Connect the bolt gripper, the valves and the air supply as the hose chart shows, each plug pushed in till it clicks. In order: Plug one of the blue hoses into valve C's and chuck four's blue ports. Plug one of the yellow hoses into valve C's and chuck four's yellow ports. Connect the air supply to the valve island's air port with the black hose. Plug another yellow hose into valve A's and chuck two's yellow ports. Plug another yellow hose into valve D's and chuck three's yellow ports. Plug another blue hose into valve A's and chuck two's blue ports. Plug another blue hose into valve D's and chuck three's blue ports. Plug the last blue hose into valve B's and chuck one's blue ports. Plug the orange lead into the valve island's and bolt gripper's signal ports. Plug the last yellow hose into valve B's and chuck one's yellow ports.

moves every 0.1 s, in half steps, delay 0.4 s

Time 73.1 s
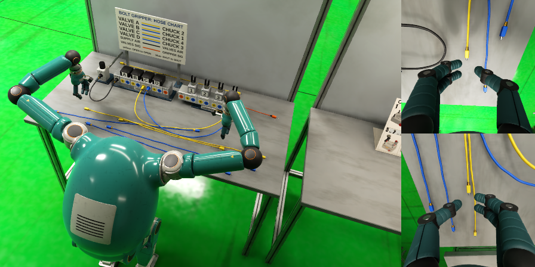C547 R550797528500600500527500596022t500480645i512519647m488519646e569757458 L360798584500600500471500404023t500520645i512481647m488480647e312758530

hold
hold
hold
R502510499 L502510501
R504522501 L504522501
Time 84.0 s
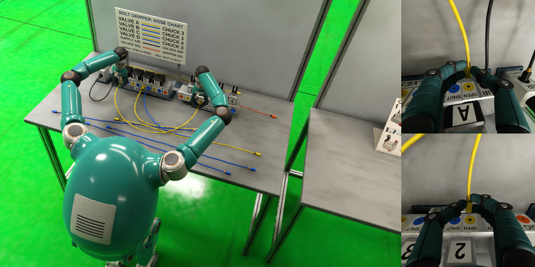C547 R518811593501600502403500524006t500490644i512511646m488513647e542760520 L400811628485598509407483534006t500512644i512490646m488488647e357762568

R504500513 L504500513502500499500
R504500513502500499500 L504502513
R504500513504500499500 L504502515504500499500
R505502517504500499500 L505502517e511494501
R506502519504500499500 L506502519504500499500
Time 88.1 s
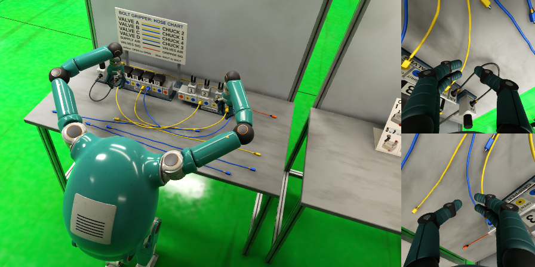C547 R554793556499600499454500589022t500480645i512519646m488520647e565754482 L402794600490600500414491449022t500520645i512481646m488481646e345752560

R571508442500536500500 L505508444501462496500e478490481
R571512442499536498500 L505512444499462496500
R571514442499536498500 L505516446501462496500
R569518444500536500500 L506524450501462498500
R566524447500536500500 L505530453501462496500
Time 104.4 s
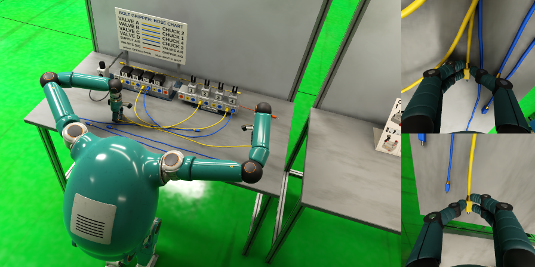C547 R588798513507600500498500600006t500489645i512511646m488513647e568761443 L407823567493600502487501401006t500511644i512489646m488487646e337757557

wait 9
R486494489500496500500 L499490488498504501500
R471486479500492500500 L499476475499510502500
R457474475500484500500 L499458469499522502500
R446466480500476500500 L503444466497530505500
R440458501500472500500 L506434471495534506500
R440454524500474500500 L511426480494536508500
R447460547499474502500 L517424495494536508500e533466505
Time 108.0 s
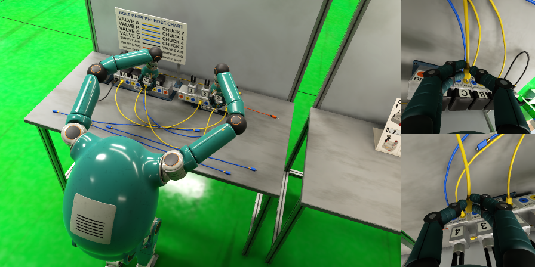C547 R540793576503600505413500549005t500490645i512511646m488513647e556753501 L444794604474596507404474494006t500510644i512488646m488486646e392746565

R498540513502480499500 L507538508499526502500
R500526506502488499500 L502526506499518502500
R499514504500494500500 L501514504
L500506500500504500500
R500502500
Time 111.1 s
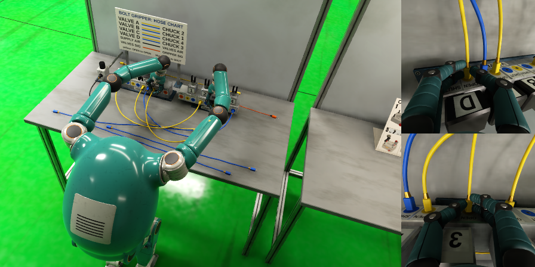C547 R538811594498600491402499518005t500490645i512511646m488513647e538764525 L451811619471595513410469531006t500510644i512488646m488486647e408760566

Rt500517491i500487494m500483492
Rt500519490i500486494m500481492
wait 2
Rt500517492i500488495m500484493 L499500498t500484492i500513495m500515494
R500500500t500507496i500497498m500493496 L500500500t500494497i500505498m500507497
R501498502t500495500i500506500m500503499 L500498500t500506500i500496500m500498499
R500494500500502500500t500491501i500509501m500506500 L501494498t500509501i500493501m500495500
R499488498500504500500t500490501i500509501m500506500 L500478487500496500500t500510501i500492500m500494500
R498480492500508500500e504484493 L495464476499492498500t500506501i500495500
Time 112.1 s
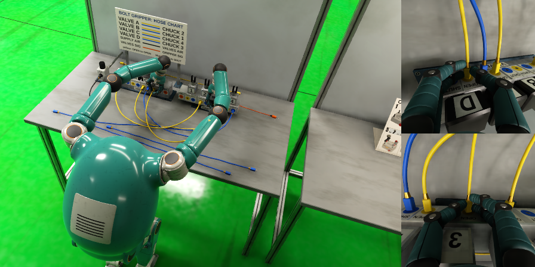C547 R538811594498600491402499518005t500490645i512510646m488513647e538764525 L451811619471595513410469531006t500510644i512488646m488486647e408760566

R496474487500516500500t500498500i500502500m500502500e510476485 L475456466501482496500t500502500i500498500m500498500
R493470483502524499500e519480480 L452454458502472493500e424454510
R489468478501528498500 L431460456502468493500m500501500
R486468473499528498500 L415468458500468494500
R483472472499528498500 L405478461500466494500
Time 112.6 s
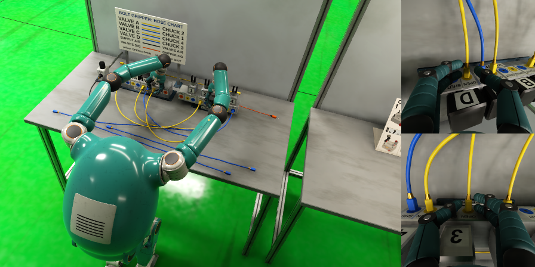C547 R538808593497600491402499521022t500480646i512519646m488519647e537762524 L451807616471595512409469529022t500520645i512481646m488481646e407757565

R481474472502528499500 L402482464500466494500
R478476469502528499500 L403486466500468494500e392486486
R476480467499528498500 L402490470500468494500e396486478
R472484469499528498500 L400492473500466494500e397496474
R471484471500528500500 L400492473500466494500e399502469
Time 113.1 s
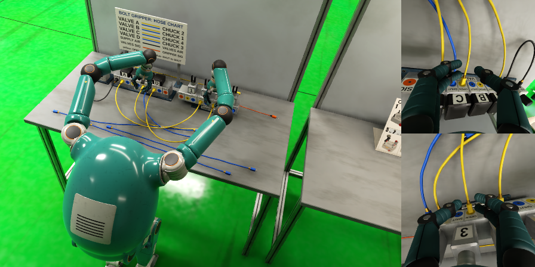C547 R535800587497600493410500544023t500480645i512519646m488519647e543758518 L432797605475596508403474502022t500520645i512481646m488481646e381748567

R471488471500528500500 L400494473500468494500
R471490471500528500500 L400496473502468493500
R468494470499528498500 L399498475503468495500
R468494470499528498500 L399498475501468496500
R467496472500528500500e508488483 L399500475500468494500
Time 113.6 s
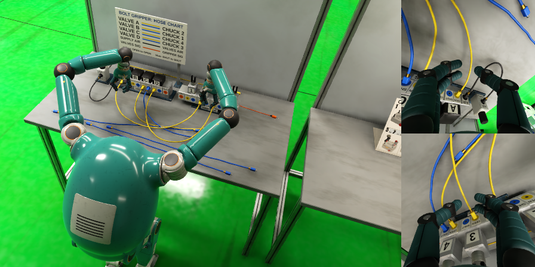C547 R528795579497600495425501566023t500480645i512519646m488519647e549754511 L406794596479598502406481472022t500520645i512481646m488481646e352746561

R467498472500528500500e506486484 L400502477502468493500
R465502473499528498500 L400504477503468495500
R466504475499528498500 L400504477501468496500
R466508475502530499500 L400506477500468494500
R466512475502528499500 L400508477502468493500
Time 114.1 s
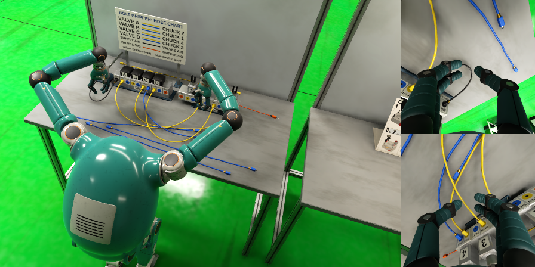C547 R519793570497600497447501585023t500480645i512519646m488519647e552751505 L376794588486599499419488442022t500520645i512481646m488481646e323752543

R468516476499528498500 L400510477503468495500
R469520478499528498500 L400514479503468495500
R472526481499528498500 L401518481503468495500e466530433
R475530484500528500500 L403522480502468493500e471532438
R482532489502528499500 L414528483502468493500
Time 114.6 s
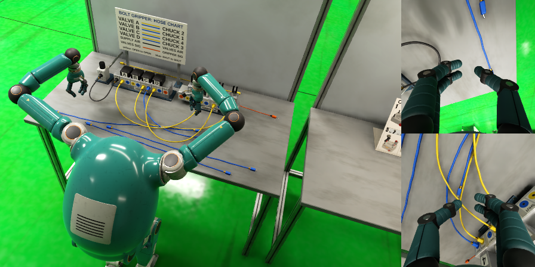C547 R511795563498600499469500595023t500480645i512519646m488519647e554750503 L352795582492600498437493423022t500520645i512481646m488481646e311758528

R490530493501528498500 L429532485503470495500
R495526497499522498500 L454532491501476498500
R498518501500514500500 L476530495501484498500
R500508500500508500500 L491518498502492499500
L498506499
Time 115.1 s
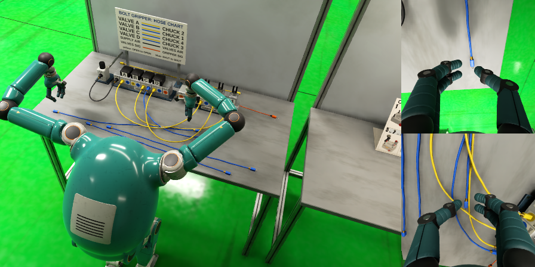C547 R504802559499600500495500600023t500480645i512519646m488519647e554751502 L326800576498600499463499407022t500520645i512481646m488481646e302766510

R500500500
hold
hold
hold
L507520502499498504500
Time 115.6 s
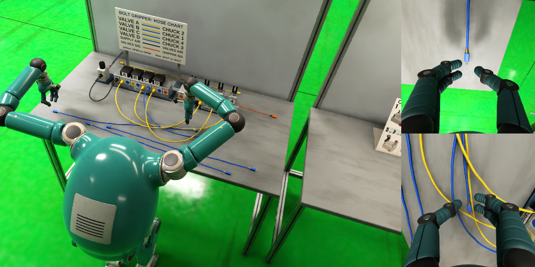C547 R503806558500600500507500600023t500480645i512519646m488519647e554752503 L320806575500600501475501403022t500520645i512481646m488481646e301768505

L513540502500498508500
L515552502502498508500
L513554500502496508500e499504498
L506548500e500506500
L502538501e500504500
L500526500e499502498
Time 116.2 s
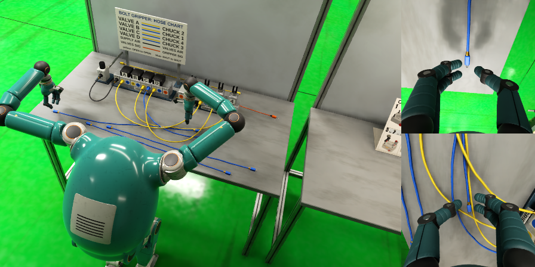C547 R503806558500600500507500600023t500480645i512519646m488519647e554752503 L321812575496600501476500403022t500520645i512481646m488481646e301767505

L500516500
L500508500
hold
hold
Lt500496500i500504500m500505500
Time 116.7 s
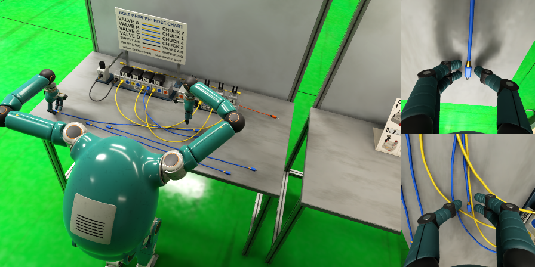C547 R503806558500600500507500600023t500480645i512519646m488519647e554752503 L323822575494600501478500403022t500520645i512481646m488481646e301768504

hold
Lt500496500m500505500
Lt500496500i500504500m500505500
Lt500496500i500504500m500505500
Lt500496500m500505500
Lt500501500i500504500m500500499
Li500504500m500499499
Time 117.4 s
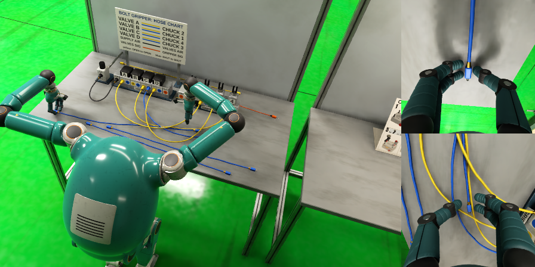C547 R503806558500600500507500600023t500480645i512519646m488519647e554752503 L323823575494600501478500403015t500517645i512484646m488485647e301768504

Li500504500
Li500504500
Lt500493497i500504498m500506498
Lt500484494i500509496m500512496
Lt500479490i500513494m500516494
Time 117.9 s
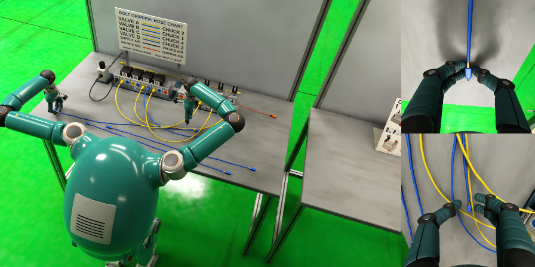C547 R503806558500600500507500600023t500480645i512519646m488519647e554752503 L323822575494600501478500403010t500515645i512489646m488487647e301768504

Li500514494
hold
Lt500481491m500516493
hold
hold
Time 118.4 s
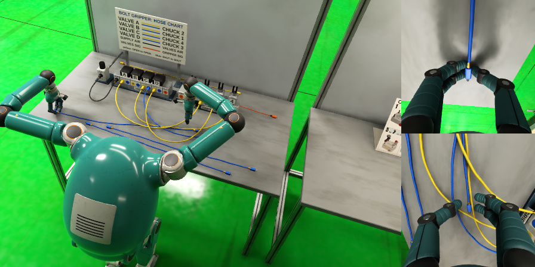C547 R503806558500600500507500600023t500480645i512519646m488519647e554752503 L323823575494600501478500403006t500513644i512491646m488488646e301768504

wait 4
L488498501
L476494503
R499500502 L464494504
L456496505
L454498505
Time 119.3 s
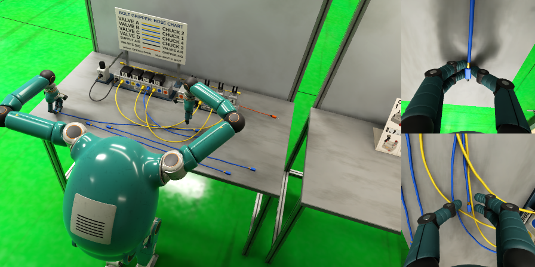C547 R503806558500600500507500600023t500480645i512519646m488519647e554752503 L322822575494600501477500403006t500512644i512491646m488488646e301768504

R498500501 L456498505
R499500502500502500500 L466498504501500502500e498506494
L476500503e499506496
R500500500 L488500501e499502496
Le499500498
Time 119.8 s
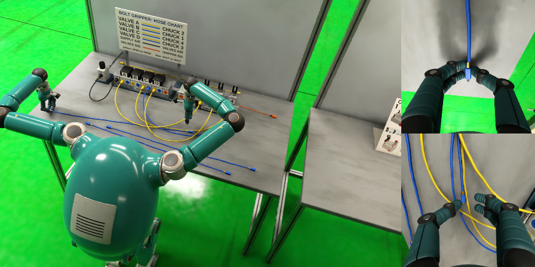C547 R503806558500600500507500600023t500480645i512519646m488519647e554752503 L312821576494600501478500403006t500512644i512491646m488488646e300768503

hold
hold
hold
hold
hold
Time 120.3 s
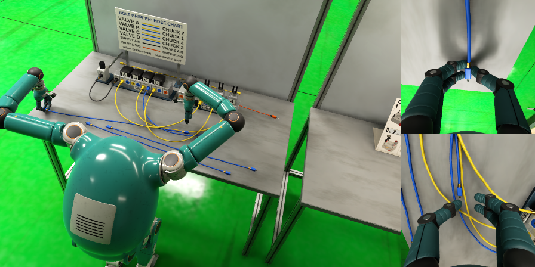C547 R503806559500600500508500600023t500480645i512519646m488519647e554752503 L308821577493600501478500403006t500512644i512491646m488488646e300768502

hold
hold
hold
hold
hold
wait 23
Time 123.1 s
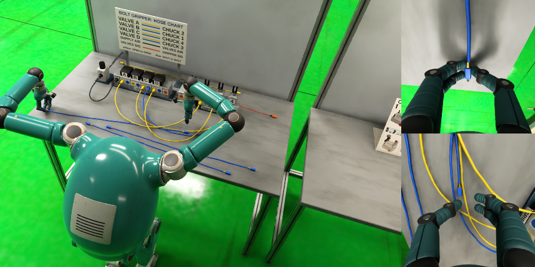C547 R503806559500600500508500600023t500480645i512519646m488519647e554752503 L308821577493600501478500403006t500512644i512491646m488488646e300768502

hold
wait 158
R510508491490502503500
R521518479480502504500
R526522476476504503500
R526522476476504503500e502508501
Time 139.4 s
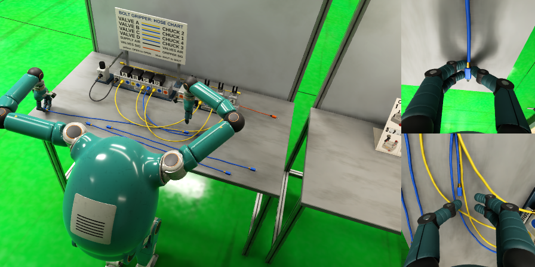C547 R503806559500600500508500600023t500480645i512519646m488519647e554752503 L308821577493600501478500403006t500512644i512491646m488488646e300768502

R523524479476504503500e502508501
R522526481478504504500
R522528481480502504500
R520528482482502501500
R511530488
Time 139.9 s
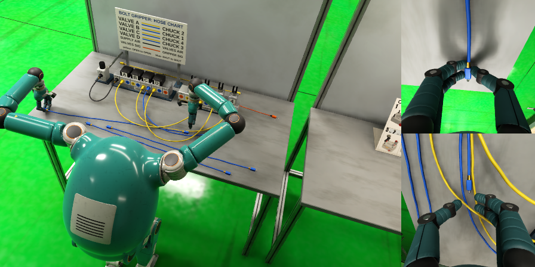C547 R508811553497598482510518598023t500480645i512519646m488519647e555754503 L308821577493600501478500403006t500512644i512491646m488488646e300768502

R503532497
R500524500500500500500
R500516500
R500508500
R500504500
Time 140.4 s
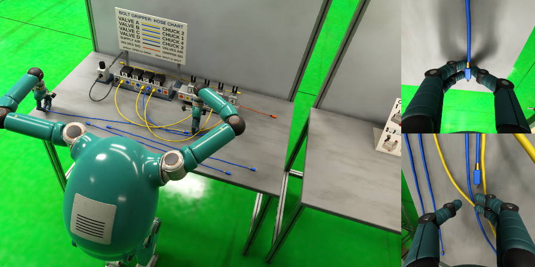C547 R513818549495595468512532594023t500480645i512519646m488519647e556758504 L308821577493600501478500403006t500512644i512491646m488488646e300768502

R500504506
R500502515
R498502521
R496500528
R498500528506500500500
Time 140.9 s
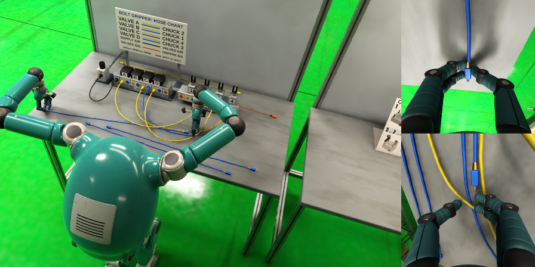C547 R513821549495595468512532594022t500480645i512519646m488519646e556760504 L308821577493600501478500403006t500512644i512491646m488488646e300768502

R498502523516500497500i500500501
R501504512526502495500e512488478
R500504500532502495500e522484460
R500504494536500494500i500501500
R500504492534500494500
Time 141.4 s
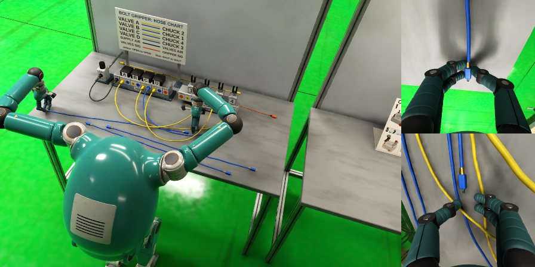C547 R512822556496596473512527595022t500480645i512519646m488519647e554760508 L308821577493600501478500403006t500512644i512491646m488488646e300768502

R498502492520500498500
R498502492
R497502488
R494500485
R489500484
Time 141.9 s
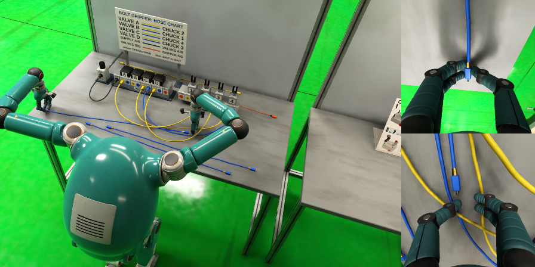C547 R512823555499600500513500599022t500480645i512519647m488519647e560758498 L308821576493600501478500403006t500512644i512491646m488488646e300769502

R484500488
R478500496
R471500502
R468500505
R466500506499500498500
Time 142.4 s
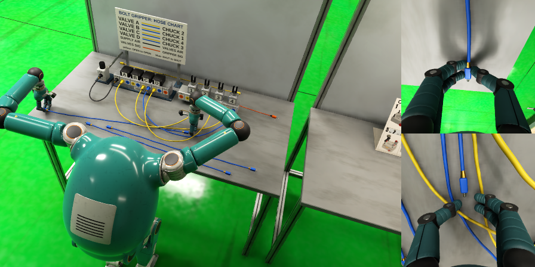C547 R510823552499600500513500599022t500480645i512519647m488519647e560758496 L308821577493600501478500403006t500512644i512491646m488488646e300769502

R470500505500500492500
R476502505498500486500
R486502502
R496502501499500496500
hold
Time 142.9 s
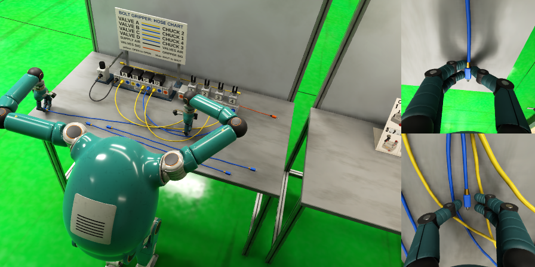C547 R502823553502600500513500599022t500480645i512519647m488519647e556757503 L308821577493600501478500403006t500512644i512491646m488488646e300769502

hold
R500502500t500504500i500497500m500496500
Rt500505500i500496500m500495500
Ri500496500m500495500
Rt500505500i500495500m500495500
Rt500505500i500495500m500495500
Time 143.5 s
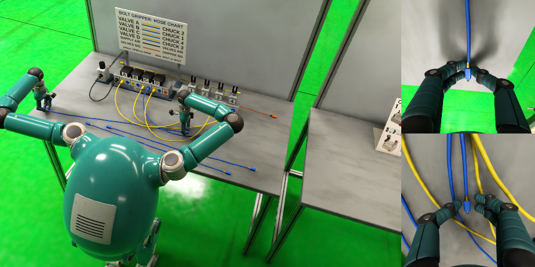C547 R500823553507600499513500599021t500481645i512519646m488519647e554756506 L308821577493600501478500403006t500512644i512491646m488488646e300769502

Rt500505500i500496500m500494500
Rt500499500i500495500m500499499
Ri500495500m500500499
Rt500505498i500498499m500495498
Rt500514495i500493497m500488496
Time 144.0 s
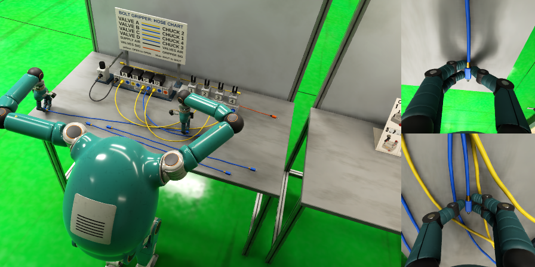C547 R500823553507600499513500599010t500487646i512513646m488513647e554757506 L308821577493600501478500403006t500512644i512491646m488488646e300769502

Rt500521490i500488494m500483493
Rt500522489i500485493m500481492
hold
hold
hold
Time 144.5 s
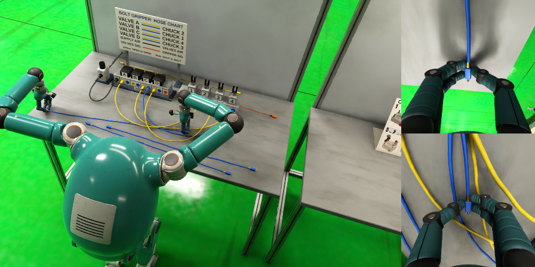C547 R500823553507600499513500599007t500487646i512511646m488512647e554757506 L308821577493600501478500403006t500512644i512491646m488488646e300769502

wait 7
R502502499
hold
hold
hold
hold
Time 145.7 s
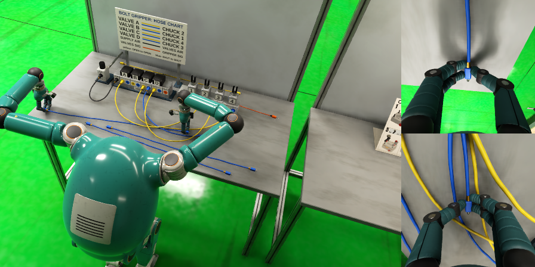C547 R500823553507600499513500599006t500488645i512510646m488512647e554757506 L308821577493600501478500403006t500512644i512491646m488488646e300769502

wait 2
R502494499499496498500 L512492497501504504500
R504486499500492494500 L525484493500508508500
R504476499500486487500e487478506 L529480494501512510500
R504470499503480480500 L527480494501512512500
R502466499503476476500 L526480495502514514500
R504466501503476476500 L526482495503514516500
R506464505504476478500 L528480496502514514500
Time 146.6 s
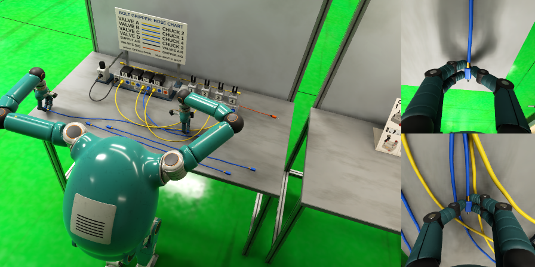C547 R501822553509600499510500599006t500488645i512510646m488512647e554756506 L310820576490600502475499403006t500512644i512491646m488488646e300768502

R508466506505476480500 L529478500502514514500
R509466510505478482500 L529480500502514514500
R512468513506478484500 L534478501502514514500
R513472515506476486500 L545474506505520517500
R516476518506476486500 L558470512506526521500
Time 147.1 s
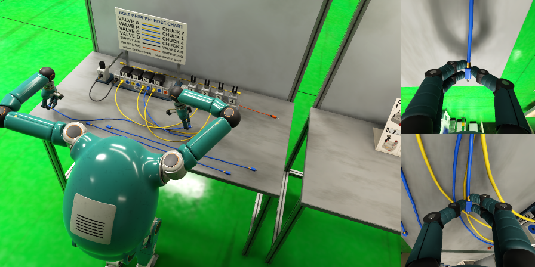C547 R503813554527596507489496599006t500488645i512510646m488512647e549750508 L317814575478597506463497407006t500512644i512491646m488488646e301767503

R519478522509476489500 L563472517507528523500
R519482524508478491500 L564476521507528523500
R520486525507478494500 L566480525506528519500
R520488527507476496500e515498479 L564484527505528517500
R523492529506476498500 L565488529506528515500
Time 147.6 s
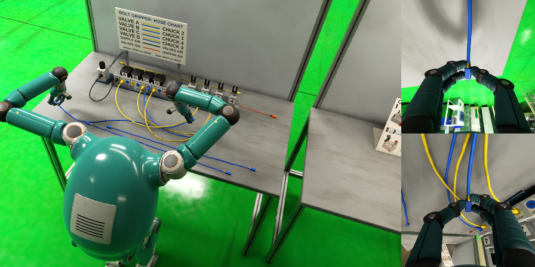C547 R506804558539590521465494594006t500488645i512510646m488512647e548746507 L329806577463591516446493416006t500512644i512491646m488488646e303763513

R521494529504476501500 L565488529506530513500
R521496529505476503500 L563490532503530512500
R521496529503474503500 L564494533501528510500
R524500531500474506500 L562496534500528508500e536484546
R524502531498474509500 L562496534498528507500
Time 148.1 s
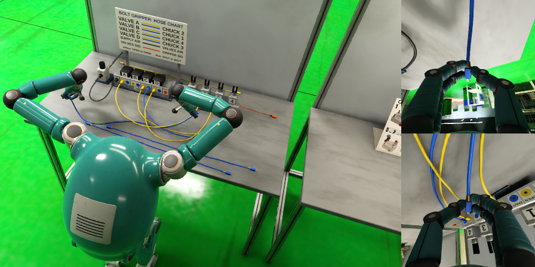C547 R511801565537587533447490584006t500488645i512510646m488512647e551746503 L344802584454584530430487430006t500512644i512491646m488488646e309759525

R524504531498474509500 L562496534497526505500
R522504531496474509500 L562500534495526504500
R522508531493474510500 L563500536492526502500
R521510529491474513500 L563500536490526503500
R519512530489472514500 L561502536488526503500
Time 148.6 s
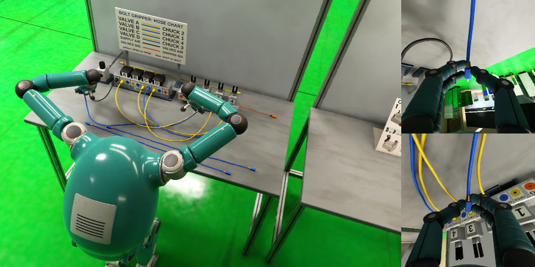C547 R517800574523588542428486568006t500488645i512510646m488512647e558751496 L363800594457579544414479453006t500512644i512491646m488488646e320755541

R519516530487472512500e498512513 L561504536485524504500
R517518530484472511500e492508521 L561506536482524503500
R517522528484472511500 L561508538482524503500
R513522523484470511500 L559508539480522504500
R512522519482470511500 L561510538478520504500e566496535
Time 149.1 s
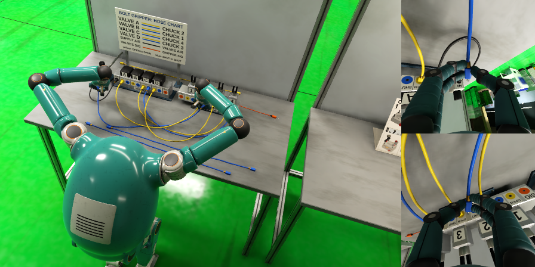C547 R522803583503593537415483550006t500489645i512510646m488512647e559755497 L380800604465582545406473477006t500512644i512491646m488488646e332753552

R506518515484474511500 L559514539477520507500
R503516510485480506500 L557518540477520507500
R502510506490486503500 L550522537477520507500
R501506504496492501500 L543524533476520509500
L530524525478516511500
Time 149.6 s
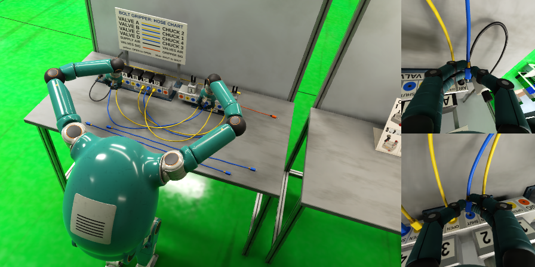C547 R525808588487597522407481531006t500489645i512510646m488512647e556758504 L395803614470588536405468500006t500512644i512491646m488488646e345752560

L520522517484514509500
L510518512489510505500
R500500500498500501500 L502512508495504504500
R500500500
L500500500
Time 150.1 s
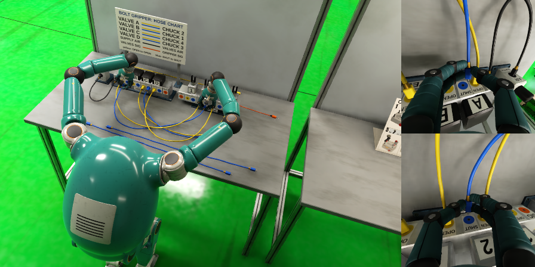C547 R526811590482597513405479522006t500489645i512510646m488512647e553761509 L407809623468593519410463525006t500512644i512491646m488488646e366756569

L500498500500500500500
hold
L500500500
hold
hold
